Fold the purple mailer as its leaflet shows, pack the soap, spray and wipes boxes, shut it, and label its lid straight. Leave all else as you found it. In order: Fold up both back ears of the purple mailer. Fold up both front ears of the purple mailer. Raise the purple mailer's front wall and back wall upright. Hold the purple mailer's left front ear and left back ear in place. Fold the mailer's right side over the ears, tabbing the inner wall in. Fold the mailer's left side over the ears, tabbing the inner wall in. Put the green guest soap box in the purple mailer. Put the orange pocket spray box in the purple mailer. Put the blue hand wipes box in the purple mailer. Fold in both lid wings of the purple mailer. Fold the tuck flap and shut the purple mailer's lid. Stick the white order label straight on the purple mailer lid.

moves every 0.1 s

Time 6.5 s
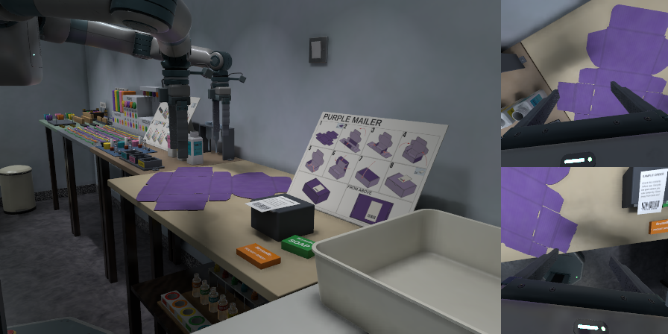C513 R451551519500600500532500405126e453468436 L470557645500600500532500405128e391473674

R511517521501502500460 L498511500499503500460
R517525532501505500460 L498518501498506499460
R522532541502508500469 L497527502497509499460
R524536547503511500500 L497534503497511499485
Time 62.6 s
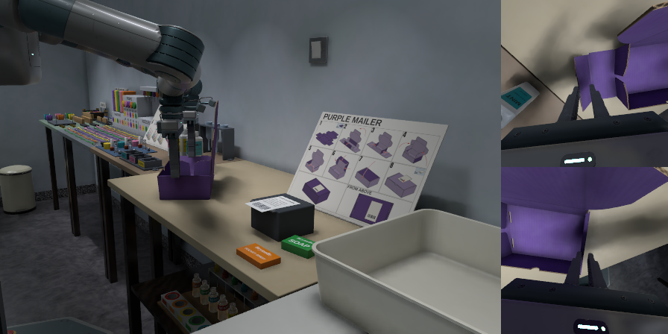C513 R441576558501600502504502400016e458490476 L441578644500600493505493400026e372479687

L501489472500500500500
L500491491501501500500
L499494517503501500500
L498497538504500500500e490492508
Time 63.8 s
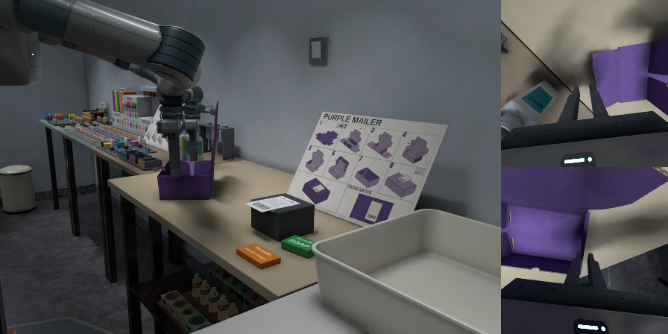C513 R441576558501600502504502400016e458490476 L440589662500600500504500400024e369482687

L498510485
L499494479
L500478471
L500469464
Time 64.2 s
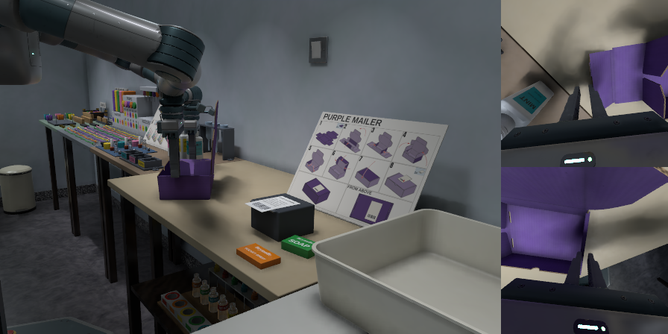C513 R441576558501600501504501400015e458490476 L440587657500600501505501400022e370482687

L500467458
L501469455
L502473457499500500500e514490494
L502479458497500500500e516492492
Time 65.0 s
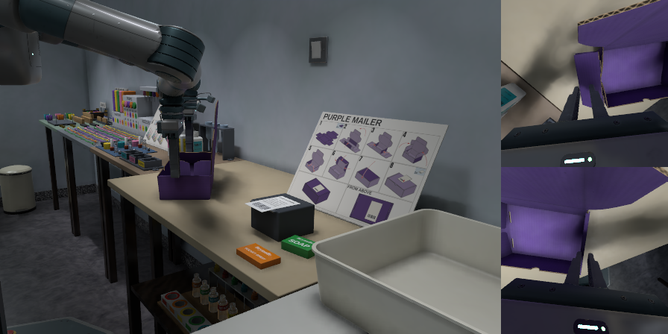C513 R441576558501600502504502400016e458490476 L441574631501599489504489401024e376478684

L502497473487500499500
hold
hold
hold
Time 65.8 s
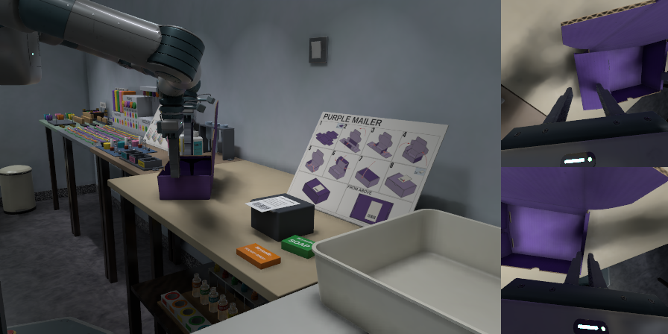C513 R441576558501600502504502400016e458490476 L441575625501597476505476403060e373482685

L496511475487500499500
L496513473490500499500
L496514474
L496515480501500500500
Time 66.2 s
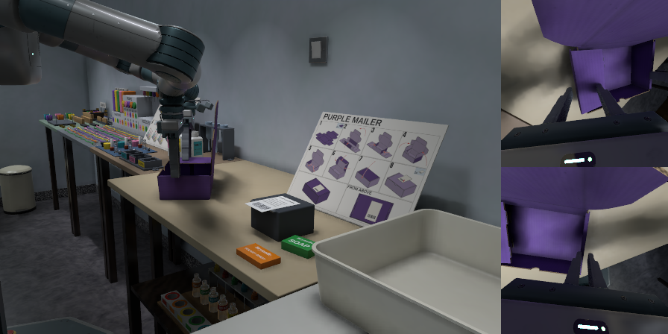C513 R441576558501600502504502400016e458490476 L440578617502594465505465407060e372487684

L496515486508500500500e517501489
L496516492514501501500e523497486
L496515495518501501500
L497514499520500501500
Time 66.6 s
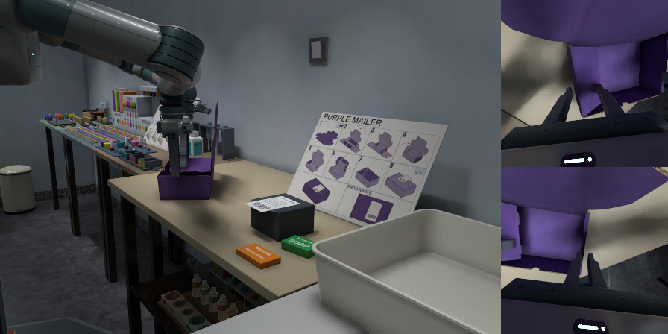C513 R441576558501600502504502400016e458490476 L439584614501597478504478403060e377487681

L498511502521500501500
L499507508519500501500
L500504511516500501500
L500502512511500500500
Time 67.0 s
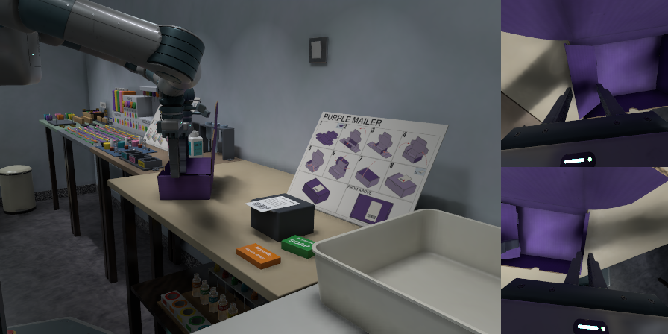C513 R441576558501600502504502400016e458490476 L438586615500600497504497400061e385486675

L500502511
L500501508
hold
hold
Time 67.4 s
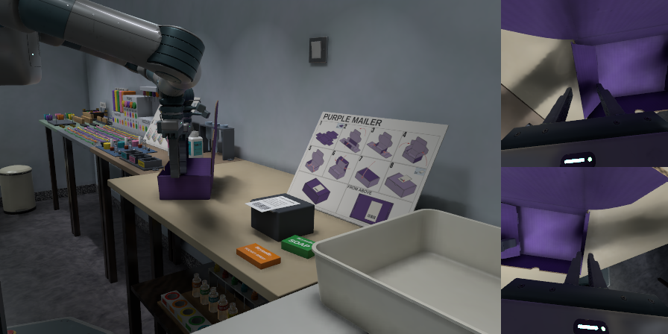C513 R441576558501600502504502400016e458490476 L438586618501600500504500400060e385486675

L500499501
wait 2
R498508496 L500500501500500500460
R498501496 L500500501500500500460
R498492496 L500500501500500500460
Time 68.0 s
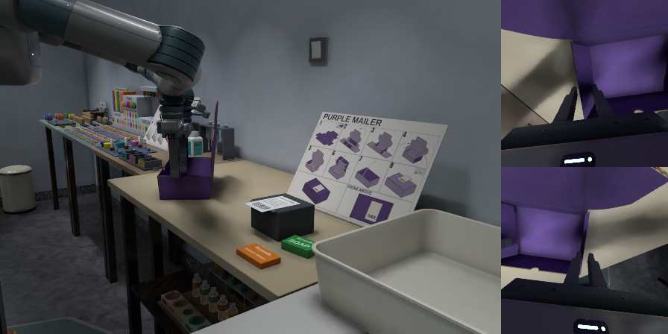C513 R441576558501600502504502400017e458490476 L438587617500600500504500400024e386486675

R498483495 L500499504501500500476
R498482497498500500500
hold
L499499498500500500500
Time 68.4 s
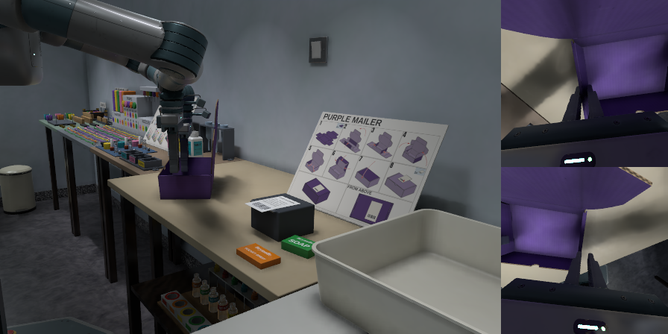C513 R441572557501600500504500400015e459488476 L439587618500600501504501400014e385486675

hold
R500499500
hold
hold
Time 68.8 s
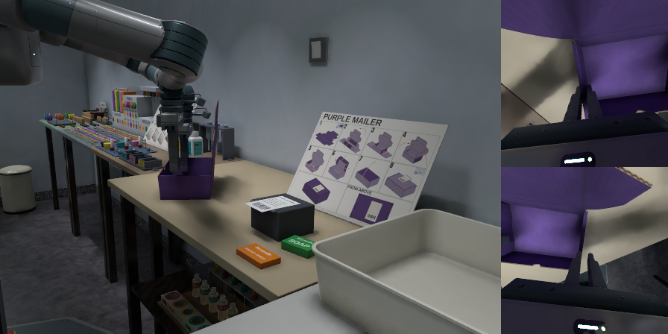C513 R441572557500600499504499400015e459487476 L439587618500600501504501400012e386486675

hold
hold
hold
R499500499 L499499500
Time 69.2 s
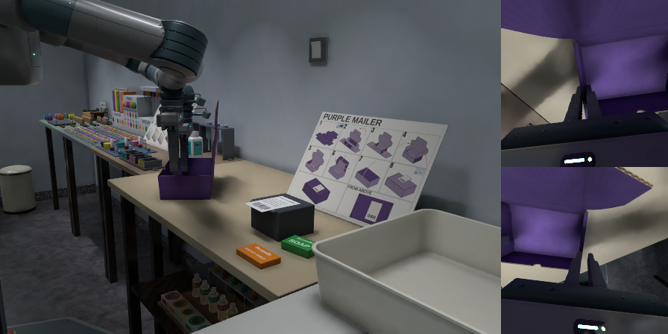C513 R441572557501600499504499400015e459487476 L439587618500600501504501400010e386486675

hold
hold
hold
L499499499
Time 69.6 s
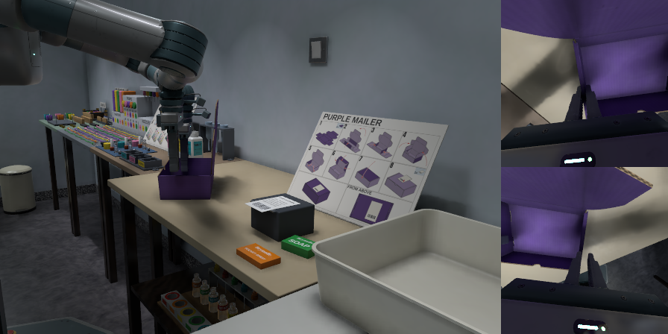C513 R441572557501600499504499400015e459487476 L439587618500600501504501400009e385486675

R499499499
hold
hold
hold
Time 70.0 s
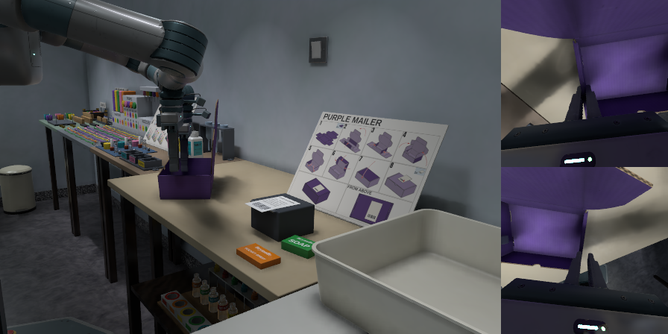C513 R440572557500600499504499400015e459487476 L439587618500600501504501400008e385486675

hold
R500499505503500500484
R501499513506500500500
R503499526511500500500
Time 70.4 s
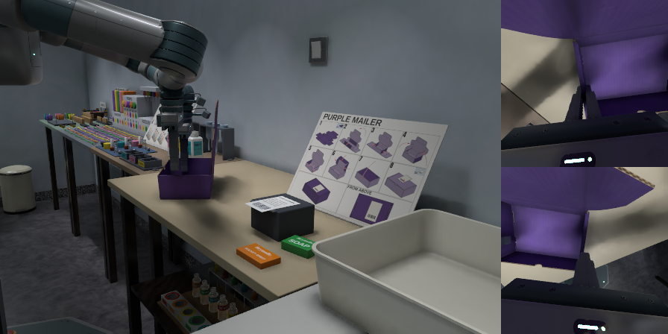C513 R441571558500600502504502400000e459487476 L438587618500600501504501400008e385486675

R506498537516500500500
R510499545521499500500
R513500550524499499500
R515505551525499499500
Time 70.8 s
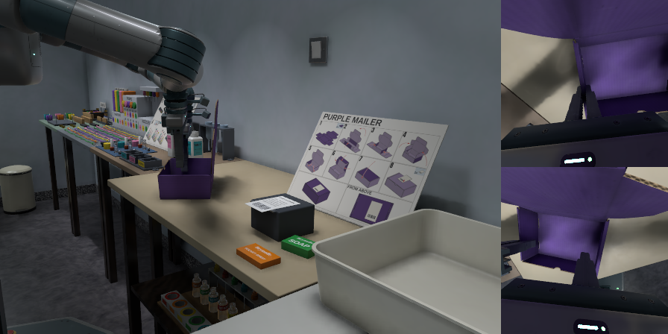C513 R443571571500598521505521402000e458491474 L438587618500600501504501400008e385486675

R516510552525499499500
R515515553525499499500
R513518554526499499500
R510521554526500499500
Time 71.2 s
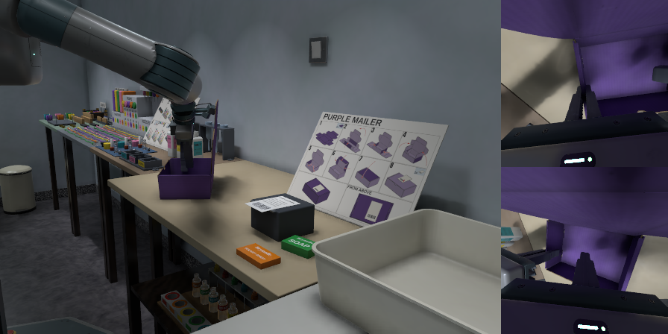C513 R448576588500589546506546411000e454501474 L438587618500600501504501400008e385486675

R507522553526500499500
R504524552526500499500
R502526550525499499500
R501527542520500499500
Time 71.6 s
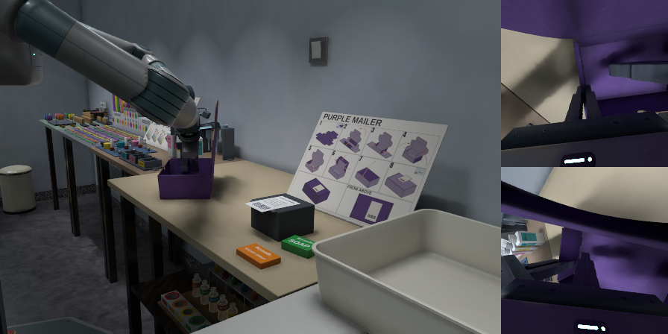C513 R450583605500573568506568427000e447514476 L438587618500600501504501400008e385486675

R500526534514500499500
R499522526
R498519520
R498515513
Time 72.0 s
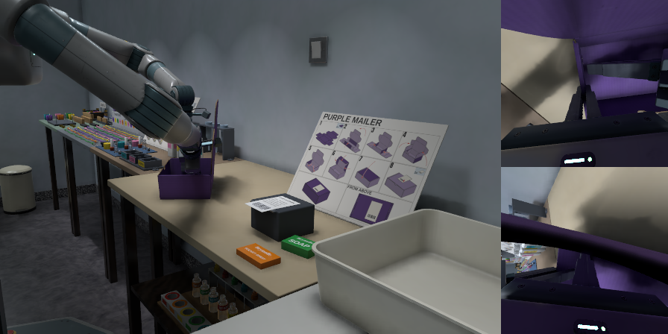C513 R450591614500565576507576435000e443520482 L438587618500600501504501400008e385486675

R498512507
R499510502
R499510501
hold
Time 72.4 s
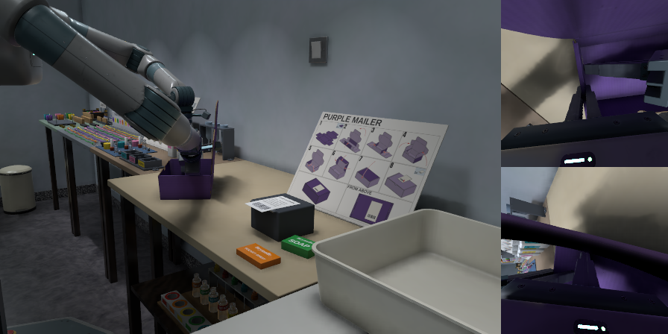C513 R450593616500564577507577436000e442522484 L438588619500600501505501400008e385486675

hold
hold
L500495497500500500510
hold
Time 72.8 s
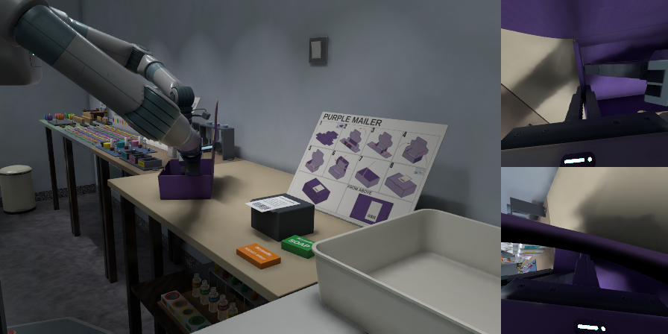C513 R450593616500564577507577436000e442522484 L438587618500600500505500400015e385486675

hold
hold
L500499500
L499493501
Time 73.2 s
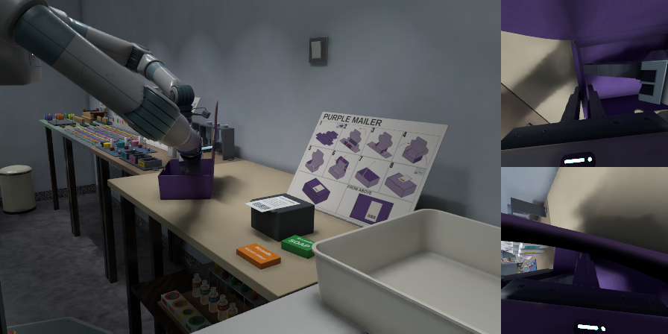C513 R450593616500563577507577437000e442522485 L438586618500600501505501400018e385486675

L499483501
L499467502
L499456504e499474509
Re501499506 L498466508
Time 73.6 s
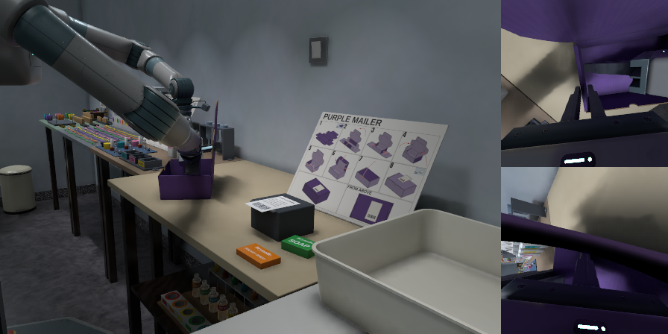C513 R450593616500563577507577437000e442522485 L438579618501600501505501400018e385481677

L497485511
L497503509
L498510506
L499512503
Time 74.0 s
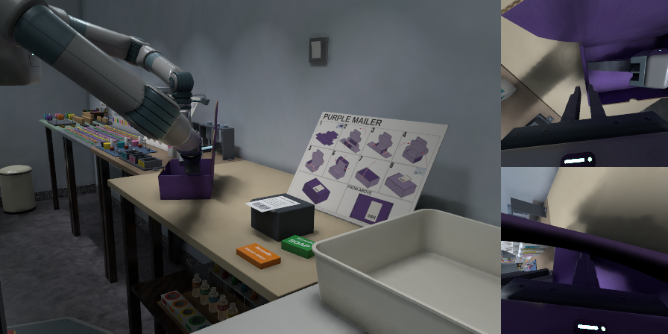C513 R450593616500563577507577437000e442521485 L438575621500600500505500400018e383479679

L499513501
L499517501
L499520502
L499521502501500500500
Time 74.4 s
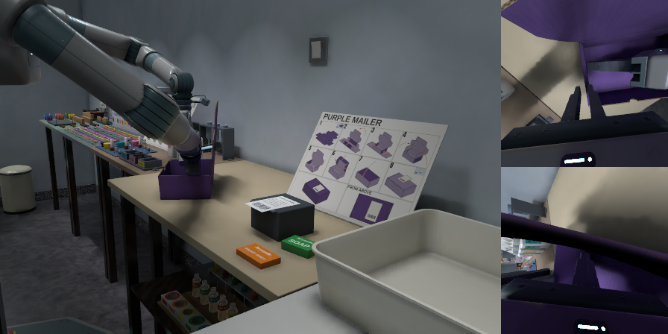C513 R450593616500563577507577437000e442521485 L438576621500600500505500400018e383479679

L499523502
R499507499 L499524502
R499507498 L499525502
R499507497
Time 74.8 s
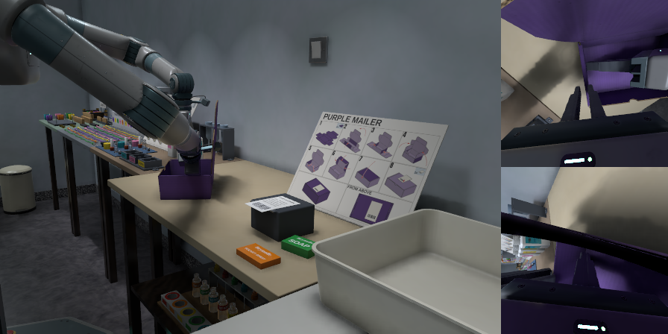C513 R450593616501563577507577437000e442521486 L438576621500600499504499400018e383480679

L499524502
hold
hold
hold
R499504499
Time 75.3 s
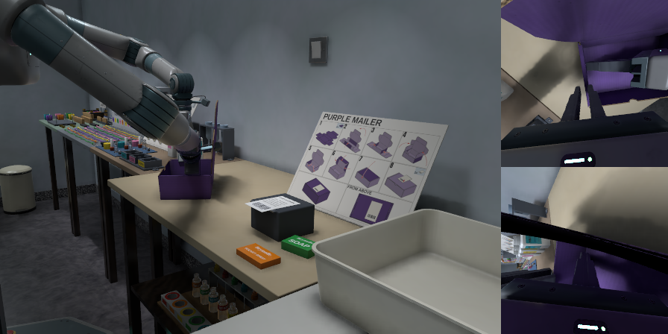C513 R450593616501563578507577437000e442521485 L438576620500600499504499400018e383480679

R499500501
R499500502
R499500503
R499501504
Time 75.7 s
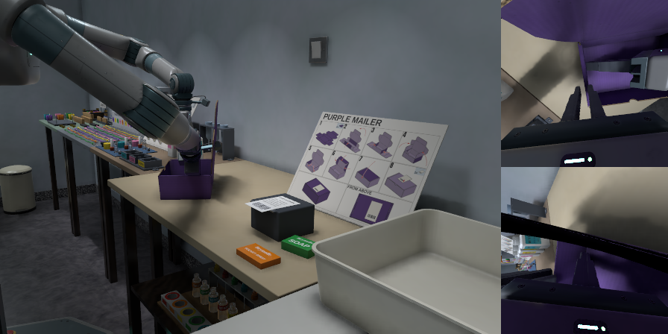C513 R450593616501564577507577436000e442521486 L438576620500600499504499400018e383480679

R499502503
R499502502
R499502500
R499502499
R499502498 L499524501
hold
R499502498 L499524502
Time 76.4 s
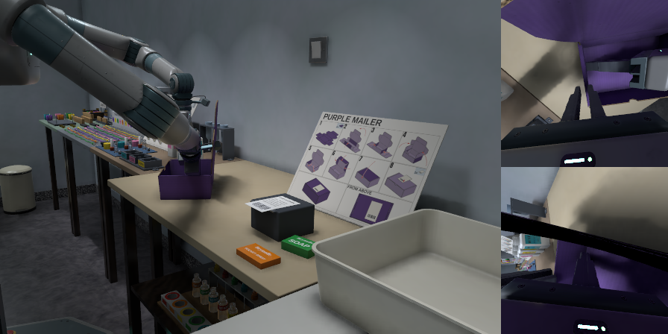C513 R450593616501564577507576436000e442521485 L438576620500600499504499400018e383480679

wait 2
R500502499 L499519502
R500501500 L499514502
R500501501 L499509502
R500501502 L499506502
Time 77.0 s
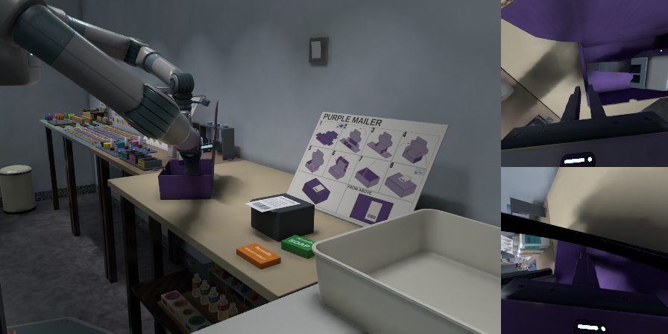C513 R450593616500564577507576436000e443521485 L438576620500600499504499400018e383480679

R500500503 L499505502
hold
hold
hold
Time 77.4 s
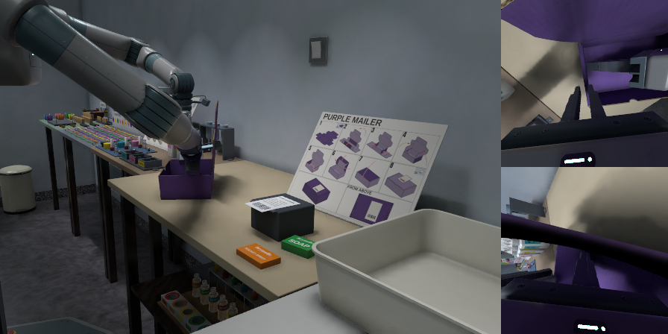C513 R450593617500565576507576436000e443521485 L438576621500600500504500400018e383480679

R499501502
hold
hold
R499501501 L499502500
R499501500 L499499501
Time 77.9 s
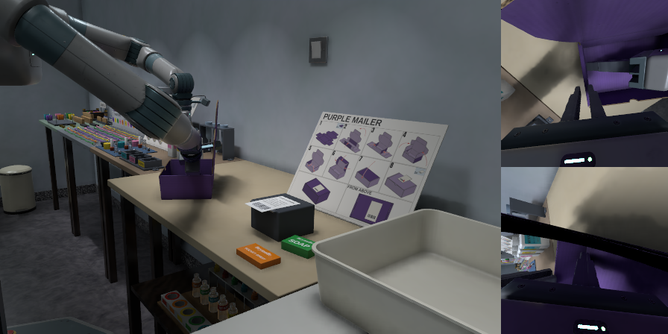C513 R450593617500564576507576436000e443521486 L438576621500600500505500400018e383480679

R499501501 L499498501
R499501501
R498502501 L499498500
R498503500
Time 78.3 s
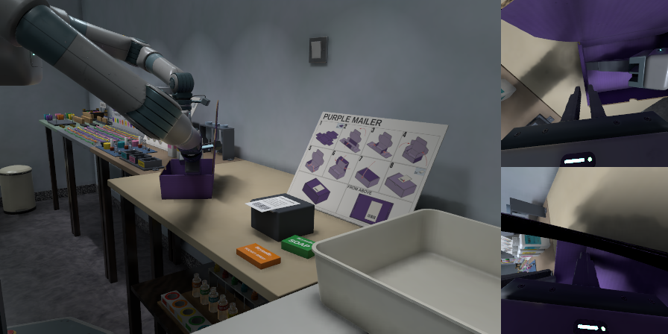C513 R450593617500564577507576436000e443521486 L438576621500600501505501400018e383479679

R498505500
R498507500
L499500500
hold
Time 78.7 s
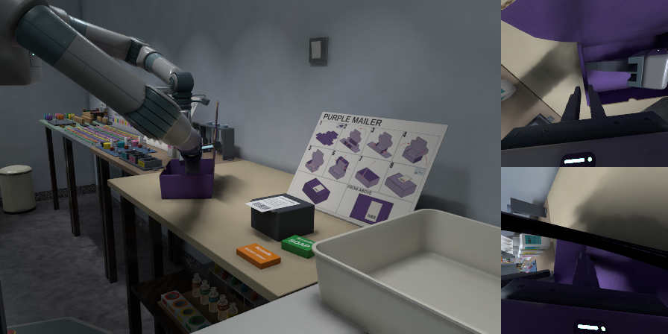C513 R450593617500564577507577436000e442521486 L438575621500600501505501400018e383479679

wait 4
L500500501
hold
hold
hold
R500504500499499500500 L502500497
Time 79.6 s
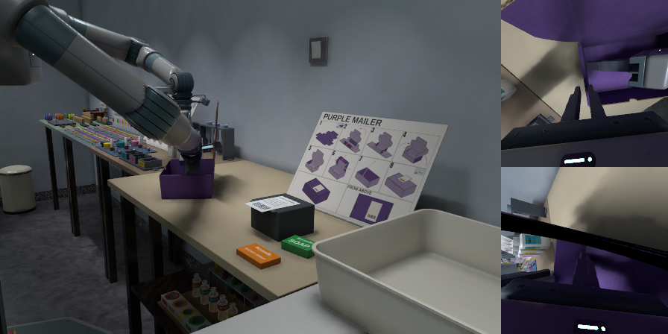C513 R450593617500564577507577436000e442521486 L438576621500600501505501400018e383479679

R501502500 L504503495500499500500
R502500499 L504515494e508508491
R502499498 L503529496e507514490
R501499497 L501533498
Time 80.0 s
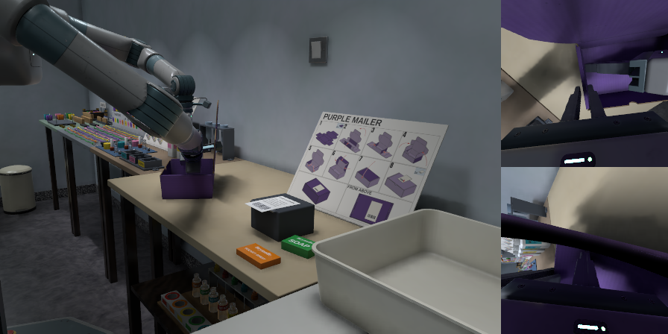C513 R451593618499564577507577436000e443520486 L439579620500600501506501400018e384481677

L499529499
L499518499
hold
L499503499
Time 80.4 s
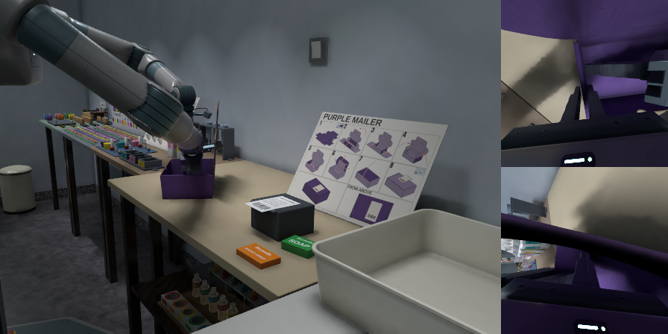C513 R451593617499564577507577436000e443520486 L439587620500600501506501400018e385485676

hold
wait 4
L500498498
hold
hold
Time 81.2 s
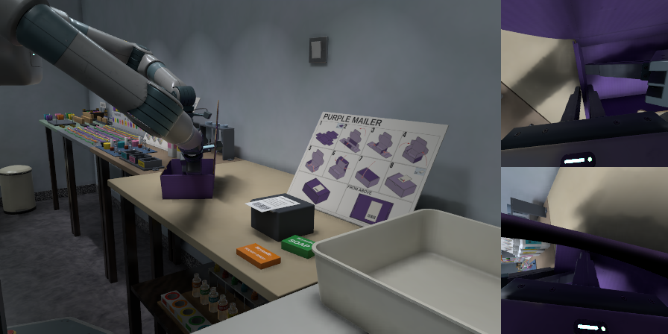C513 R451593617499564577507577436000e443520486 L439587620500600501506501400018e385485676

L499499499500500500482
hold
hold
L499499499
hold
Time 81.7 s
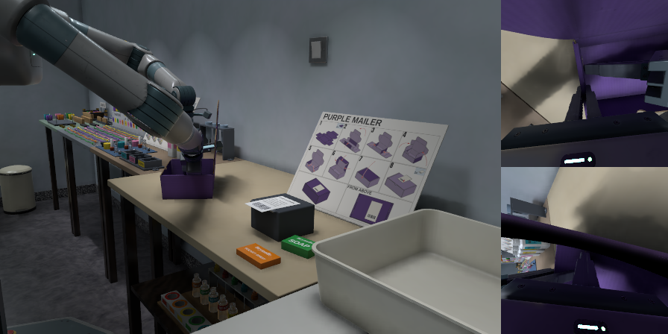C513 R451593617499564577507577436000e443520486 L439587620500600500506500400008e385485676

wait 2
R499500501
R499500503 L499500499
R499500504 L499501499
R499501505 L499503499
R499502504 L499504499
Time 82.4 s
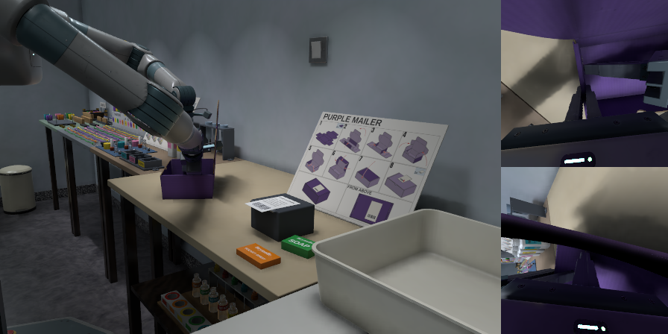C513 R451593618499564577507576436000e443520487 L439587620500600500506500400008e385485676

R499504503 L499505499
R499506503 L499507499
R499508503
R499510504
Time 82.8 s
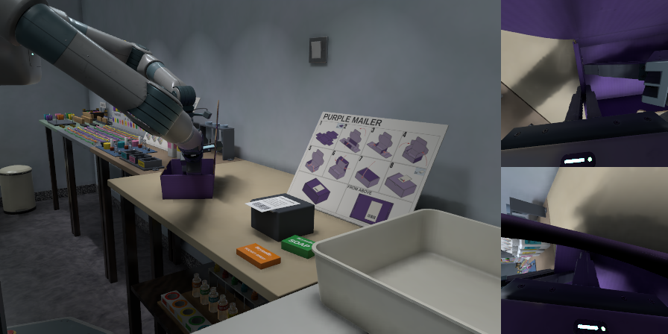C513 R451593618499564577507576436000e443520487 L439587620500600501506501400008e385486675

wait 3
R499509504
hold
hold
L499509499
L499512499
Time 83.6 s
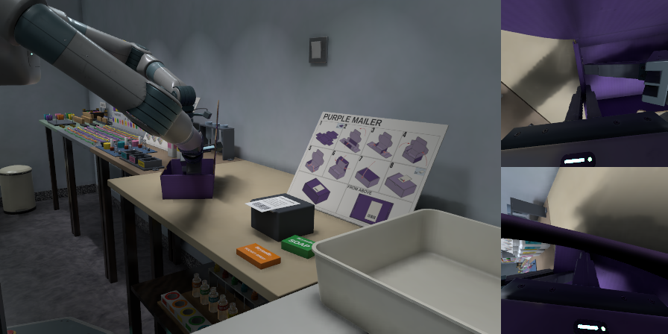C513 R451593618499564577507577437000e443520487 L439587620500600501506501400008e385486675

L499514499
L499517499
L499518499
L499519499
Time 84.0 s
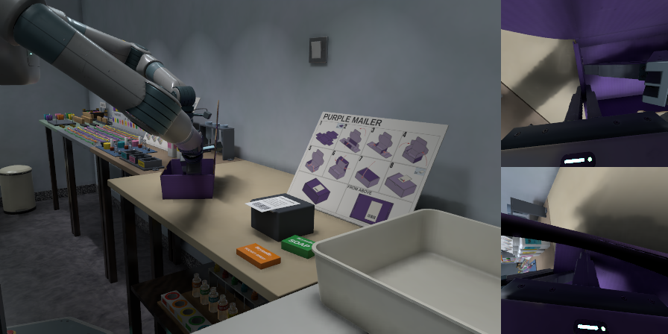C513 R451593618500564577507577437000e443520488 L439588620501600500506500400009e385486675

hold
hold
hold
hold
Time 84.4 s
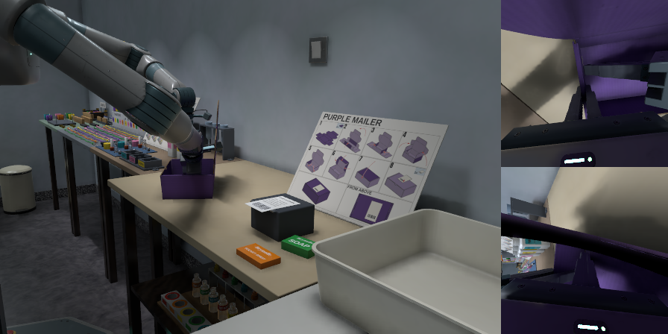C513 R451593618499564577507577437000e443520488 L439588620501600501506501400009e385487675

L498509499500500501510
L498504499500500501509
L500494500
L500487500
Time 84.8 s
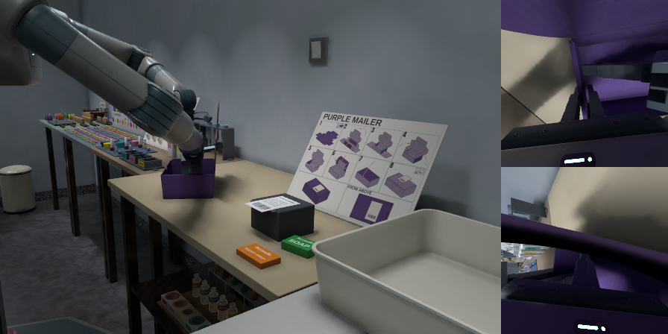C513 R451593619499563578507577437000e443520488 L439590620500600501506501400018e385488675

L499486500
L499484500
L500475500
L499465501e500479507
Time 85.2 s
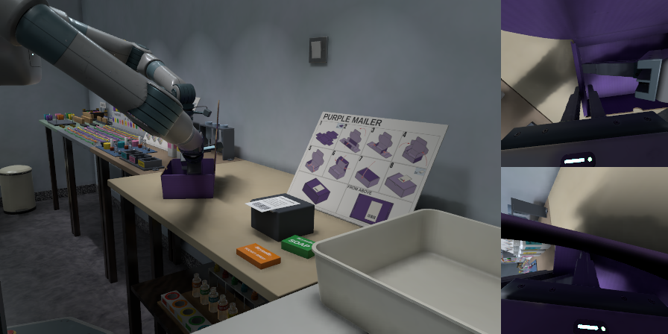C513 R451593619499563578507577437000e443520488 L439584620500600501506501400018e385485676

L499461504e498476509
L498464507e496477510
L497479508
L498495506
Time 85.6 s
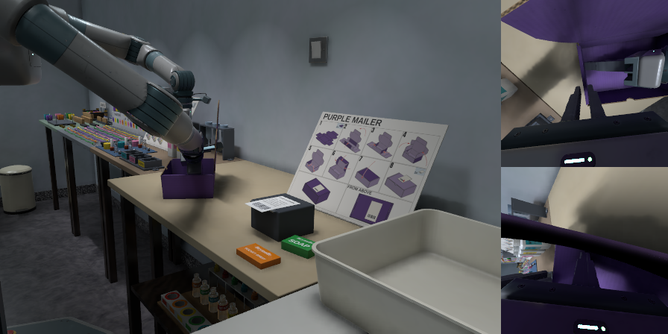C513 R451593619499563578507577437000e443520488 L439574621500600501506501400018e384478679

hold
hold
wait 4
L500501501
hold
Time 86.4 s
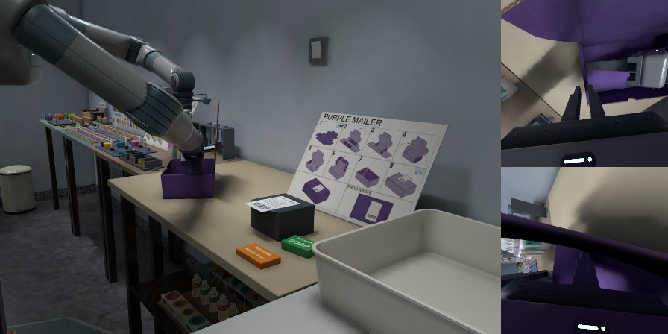C513 R451593619499563578507577437000e443520488 L438575622500600501506501400018e383478679

L500501501
L500501501
hold
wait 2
L499500502
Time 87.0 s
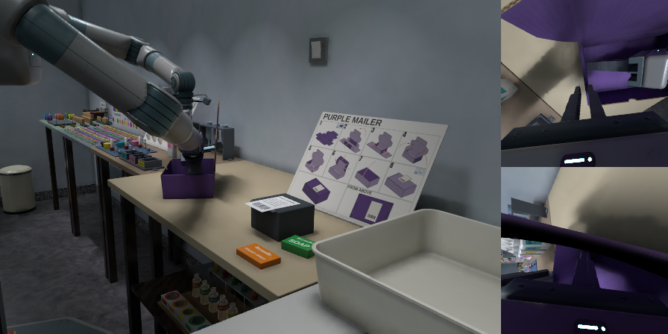C513 R451593619499563578507577437000e443520488 L439575622500600501506501400018e383479679

L499500503
L499502503
L500503502
L500504500
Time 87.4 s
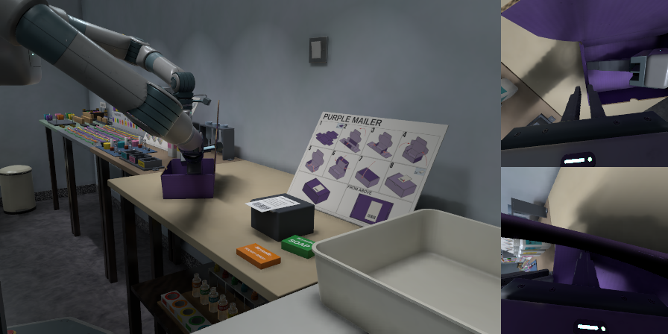C513 R451593619499563578507577437000e443520488 L438575623500600501506501400018e383479679

R498509502 L500506500
R498508502 L500508499
R498507503 L500511500
L500514500
